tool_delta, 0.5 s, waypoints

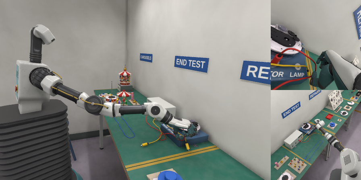R 269 421 695, 36 92 -13, 92 -37 -10, 16, tips 17 25 106, 17 69 108, 6 43 74, -10 40 66, -22 39 60. Base. Camera 1281, 1 25 97, 100 -3 0

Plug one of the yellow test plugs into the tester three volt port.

R500499500500500500501t500500500i500500500m500500500l500500500 B500500500
